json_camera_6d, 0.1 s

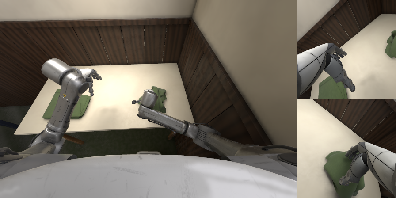R -9 17 770, 1 54 84, 1 -84 54, 80, tips 11 3 134, 25 99 136, 6 99 135, -11 100 131. L -305 -78 616, 0 54 84, -1 84 -54, 104, tips 9 10 133, 25 -112 135, 6 -113 135, -11 -113 131. Base. Camera 762, 0 -54 -84
{"right": {"position": [-0.009, 0.017, 0.770], "rotation": [-1.000, -0.004, 0.009, 0.008, -0.845, 0.535], "gripper": 0.080, "thumb": [0.011, 0.003, 0.134], "index": [0.025, 0.099, 0.136], "middle": [0.006, 0.099, 0.135], "ring": [-0.011, 0.100, 0.131]}, "left": {"position": [-0.305, -0.078, 0.616], "rotation": [1.000, 0.006, -0.005, -0.007, 0.841, -0.541], "gripper": 0.104, "thumb": [0.009, 0.010, 0.133], "index": [0.025, -0.112, 0.135], "middle": [0.006, -0.113, 0.135], "ring": [-0.011, -0.113, 0.131]}, "base": [0.000, 0.000, 0.000]}

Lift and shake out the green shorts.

{"right": {"position": [-0.009, 0.019, 0.773], "rotation": [-1.000, -0.004, 0.010, 0.008, -0.849, 0.529], "gripper": 0.080, "thumb": [0.010, 0.003, 0.134], "index": [0.025, 0.099, 0.136], "middle": [0.006, 0.099, 0.135], "ring": [-0.011, 0.100, 0.131]}, "left": {"position": [-0.305, -0.078, 0.615], "rotation": [1.000, 0.006, -0.004, -0.007, 0.842, -0.540], "gripper": 0.104, "thumb": [0.009, 0.010, 0.133], "index": [0.025, -0.112, 0.135], "middle": [0.006, -0.113, 0.135], "ring": [-0.011, -0.113, 0.131]}, "base": [0.000, 0.000, 0.000]}
